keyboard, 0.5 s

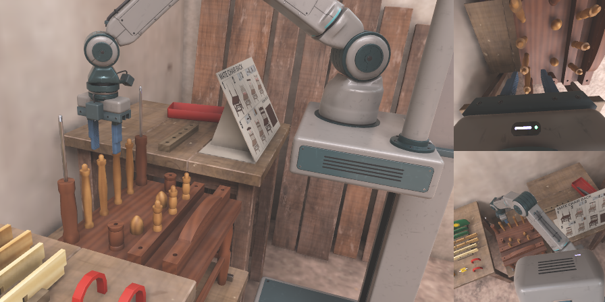R -260 346 829, 0 100 0, 95 0 -31, 47. Base. Camera 1255, 3 38 93, 100 -8 0

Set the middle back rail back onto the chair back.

> d115 f25 s17 z5
